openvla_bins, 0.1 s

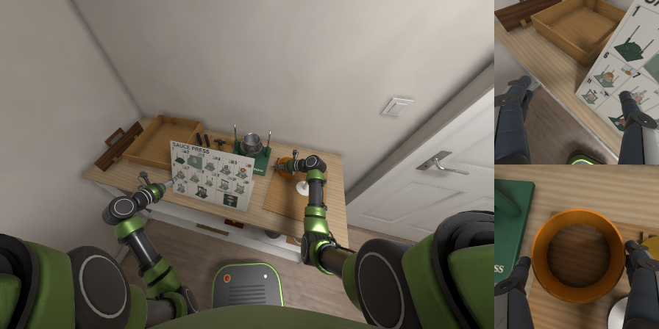R 239 17 959, 3 8 100, 100 4 -3, 126, tips 0 -78 143, 12 77 145, -12 77 145. L -392 86 736, -29 -16 95, 92 -31 23, 126, tips 0 75 145, 12 -74 147, -12 -74 147. Base. Head -3 54. Camera 835, 0 -59 -81

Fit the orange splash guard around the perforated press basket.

128 128 128 128 128 128 255 128 129 129 128 125 128 128 125 128 128 128 128 128 128 128 255 128 128 128 128 128 128 128 128 128 128 128 128 128 128
